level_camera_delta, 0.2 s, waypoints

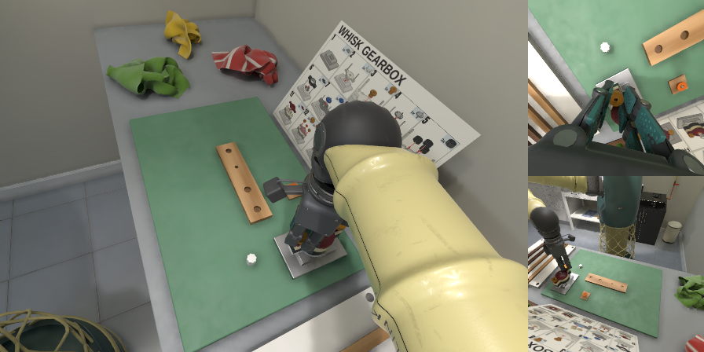R 121 424 198, 0 100 0, 34 0 94, 20. Base. Camera 1361, 10 80 60, 99 -12 0

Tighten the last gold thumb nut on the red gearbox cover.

R499499501501549499494 B500500500
